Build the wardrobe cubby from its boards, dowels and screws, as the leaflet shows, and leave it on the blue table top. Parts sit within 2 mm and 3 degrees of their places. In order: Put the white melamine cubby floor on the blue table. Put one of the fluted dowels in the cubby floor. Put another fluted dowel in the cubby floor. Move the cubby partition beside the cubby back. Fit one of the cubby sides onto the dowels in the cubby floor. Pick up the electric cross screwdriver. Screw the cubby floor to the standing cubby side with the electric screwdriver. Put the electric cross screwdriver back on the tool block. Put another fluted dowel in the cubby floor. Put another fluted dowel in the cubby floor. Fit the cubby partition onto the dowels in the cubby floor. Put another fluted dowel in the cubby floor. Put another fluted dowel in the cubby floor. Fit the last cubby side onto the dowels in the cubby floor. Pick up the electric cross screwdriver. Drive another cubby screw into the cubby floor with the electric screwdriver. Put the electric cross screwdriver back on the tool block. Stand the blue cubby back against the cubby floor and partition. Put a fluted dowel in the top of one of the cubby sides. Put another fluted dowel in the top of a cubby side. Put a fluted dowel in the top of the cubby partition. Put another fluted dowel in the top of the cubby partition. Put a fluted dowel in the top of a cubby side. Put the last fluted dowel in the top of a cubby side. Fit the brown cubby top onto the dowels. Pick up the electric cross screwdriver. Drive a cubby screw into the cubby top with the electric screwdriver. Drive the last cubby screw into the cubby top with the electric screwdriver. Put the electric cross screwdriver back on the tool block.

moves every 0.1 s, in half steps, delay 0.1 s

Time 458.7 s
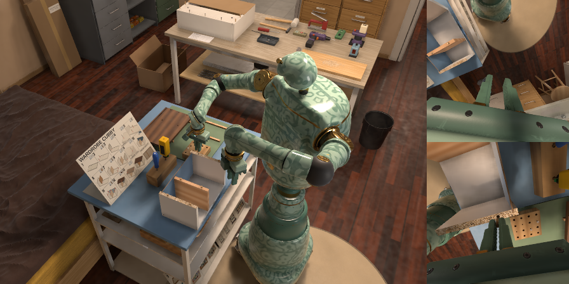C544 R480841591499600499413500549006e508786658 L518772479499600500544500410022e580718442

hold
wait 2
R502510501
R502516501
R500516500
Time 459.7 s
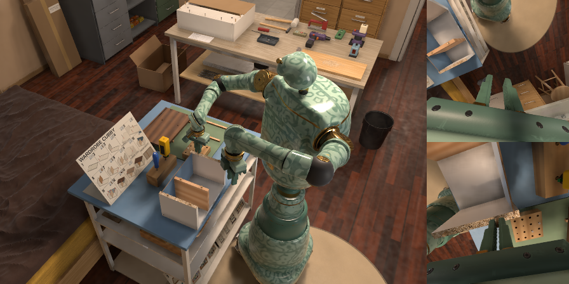C544 R480845591499600499413500549006e509787658 L518772479499600500544500410022e580718442

R499508502
R500508500
hold
hold
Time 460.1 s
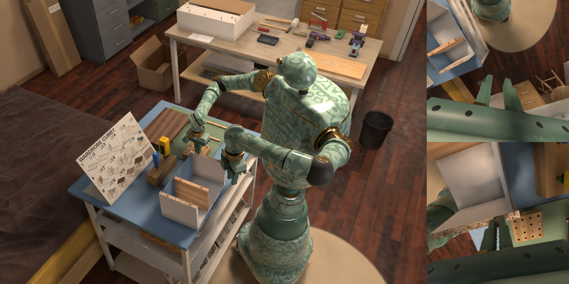C544 R480846592499600499413500549006e509787658 L518772479499600500544500410022e580718442

hold
R501510498
R501514498
R501508498
R501500498500500500510
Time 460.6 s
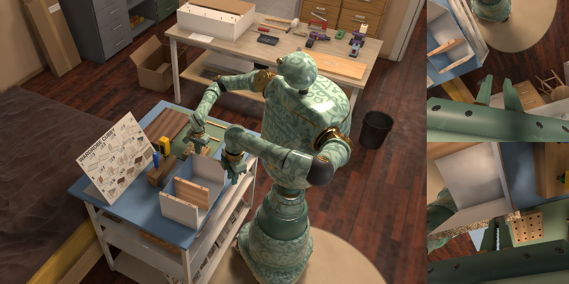C544 R480846592499600499413499549006e510788658 L518772479499600500544500410022e580718442

R501500498500500500507
hold
hold
R500498500
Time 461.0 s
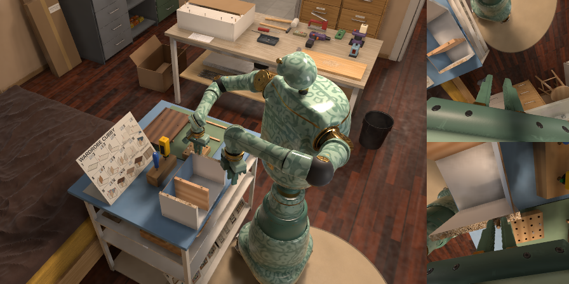C544 R480846591499600499413500549013e509788658 L518772479499600500544500410022e580718442

R500484500
R499472502
R502480501
hold
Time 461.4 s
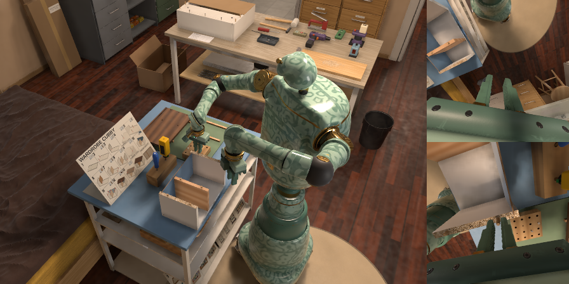C544 R480843591499600499413499549013e509786658 L518772479499600500544500410022e580718442

hold
R500502500500500500487
hold
hold
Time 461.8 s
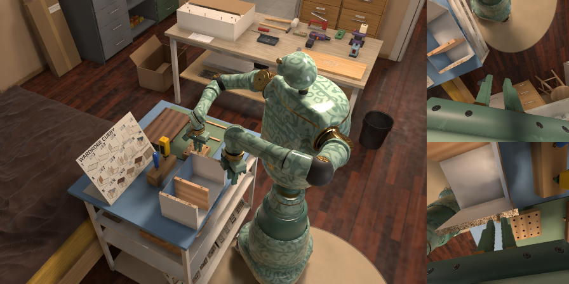C544 R480842591499600499413499549002e508786658 L518772479499600500544500410022e580718442

hold
R500504500
R500512500
R502518501
R502520501
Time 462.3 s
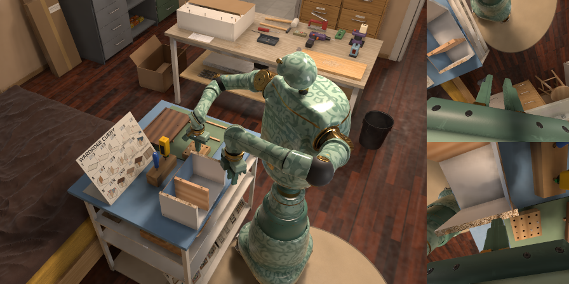C544 R480843591499600499413499549000e509786658 L518772479499600500544500410022e580718442

R501526503
R502532501
R502534501
R501534503
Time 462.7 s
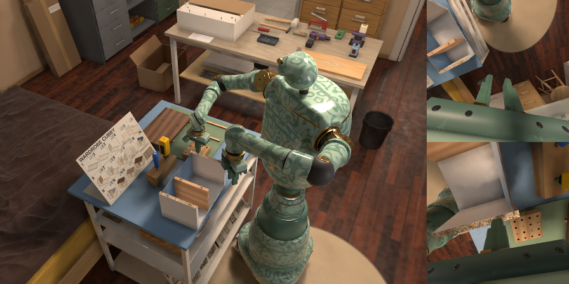C544 R480844591498600499413499549000e509787658 L518772479499600500544500410022e580718442

R501534503
R501534503
R501536503
hold
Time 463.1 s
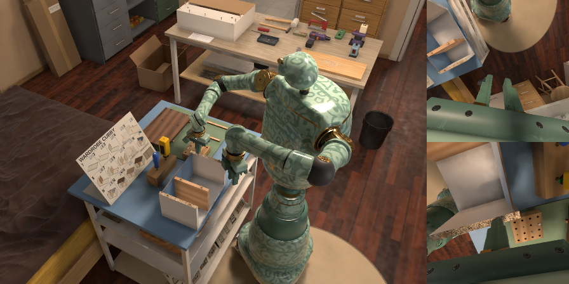C544 R480846591498600499413499549000e509788658 L518772479499600500544500410022e580718442

hold
R502534501
R502536501
hold
R501536503
hold
R501536503
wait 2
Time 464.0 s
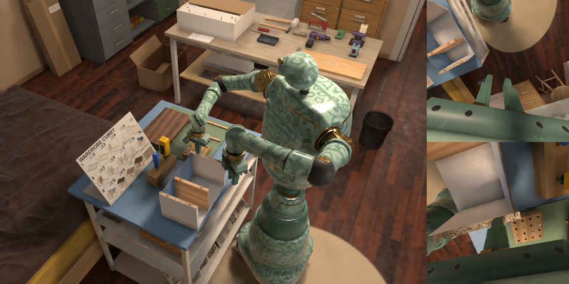C544 R480846591498600499413498549000e509788658 L518772479499600500544500410022e580718442

R502514501502500496500 L491506500497482496500
R502492501 L490512498493464492500
R500474500 L492528498491456491500
R501462498500504500500 L498542499491452491540
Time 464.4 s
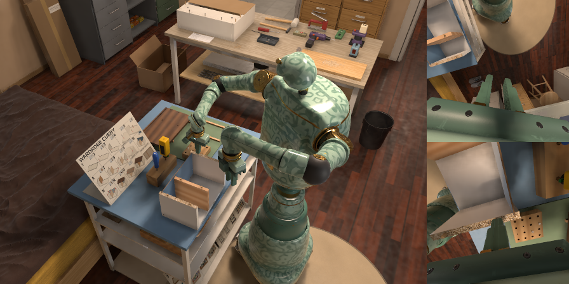C544 R479844591499600500413499549000e509787658 L517774478504600496559495420022e578718444

R500462487501518498500 L499550497491450491540
R496470476502534496500 L495550496491450491540
R493486468504544497500 L493552497493450490540
R494498466504548497500 L496552500496452489540
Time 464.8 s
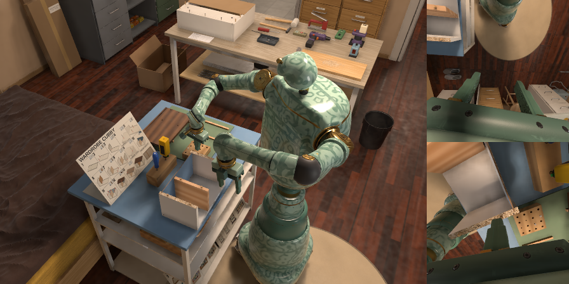C544 R479837588501600501423500564000e505785655 L516784478514599492584484449082e571721447

R496504465504550495500 L497550501496452489513
R496504465504550497500 L497548501497452488500
R495504464502550496500 L496550500499452488500
R495504463502550496500 L495550502499452488500
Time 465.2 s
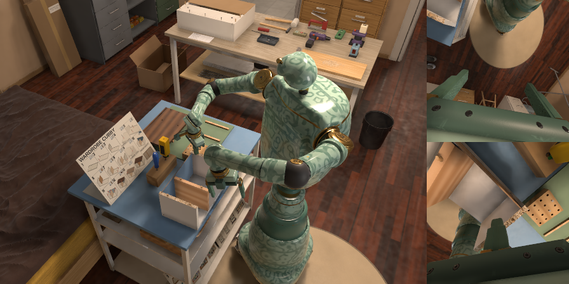C544 R477837579506600502457500590000e499786645 L515796478527596498595472489110e564730449

R495504463502550496500 L495550502499452488500
R495502463500550496500 L496550505501452487500
R495502463500550496500 L496550505505450489500
R495504463500550496500 L494550504505450489500
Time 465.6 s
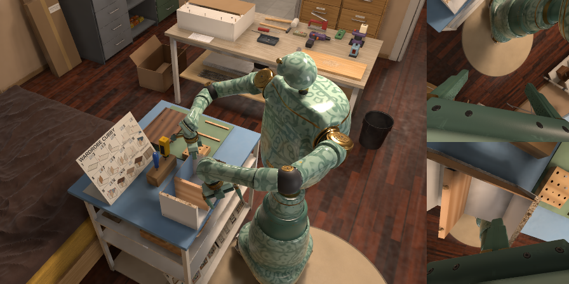C544 R476837571510600501490500600000e497786640 L514806479536593508591463520110e560737450

R495504464500550496500 L494550504505452489500
R495504463499550497500 L493550506507452490500
R495504463499548497500e494504475 L490548507509452491500
R495504463497548496500 L491548505509452491500
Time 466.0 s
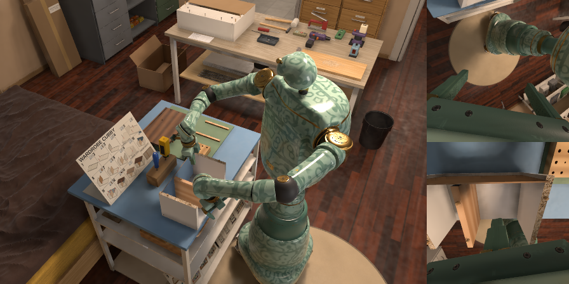C544 R475837563513599496529500596000e494786633 L512816480537589526573454550110e559748449

R495504463495550496500 L491548505511450492500
R494502462495550496500 L489548506512450493500
R494502462497550496500 L488548507511452494500
R493502463496550498500 L487550505511452494500
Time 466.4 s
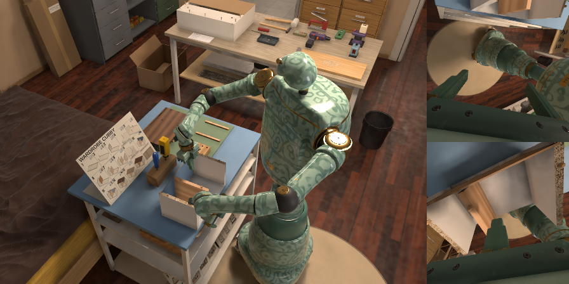C544 R473837554514598489563500578000e493787628 L509827481530583546546445570110e561759447

R494504462496548498500 L485548504512452497500
R494504462496550498500 L485548504513450500500
R494502462494550499500 L486548502513450500500
R492502461494548499500 L485548504515452501500
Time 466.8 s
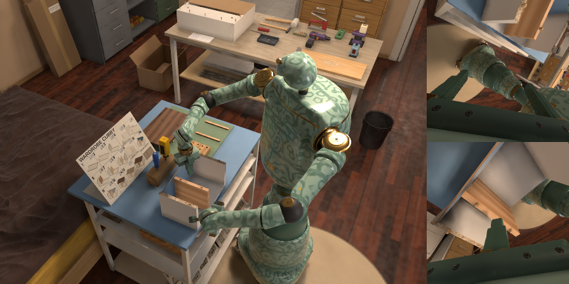C544 R472838546510598482588500548000e493788623 L506837481512578562515437576110e566770445

R491504463494548499500 L483546503514452502500
R491504463494550499500 L482546500514450502500
R491502463494550499500 L480546500515450505500
R491500463495550502500 L480548500514450507500
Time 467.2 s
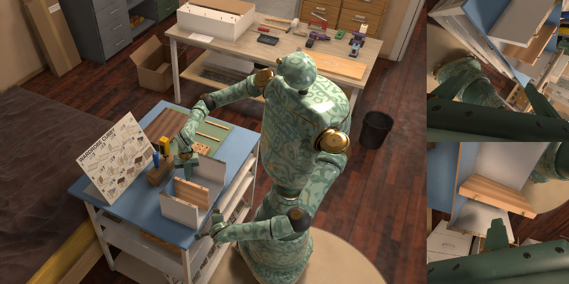C544 R469838536502597474600500507000e493789618 L502849482484569570484428567110e577784442

R491502463495550502500 L480548500512450508500
R491502463493550501500 L481546498512450508500
R490502464494550504500 L480544495513450510500
R490502464494550504500 L482542496511454510500
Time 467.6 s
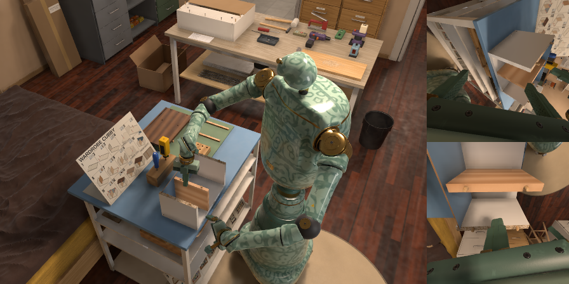C544 R467838529492596472596500473000e493790614 L498858481458563566466422553110e584791442

R490502464494550504500 L490526498506472505500
R489502466496550505500
R489502466496548505500
R491502467495546502500 L499502502499500502500
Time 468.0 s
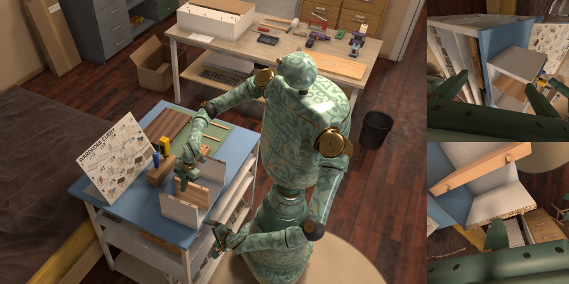C544 R464838520478594475576501435000e494791604 L497862480446559560460419543110e590797444

R494502480496528503500
R498502495499508502500
hold
R502502501498500499500
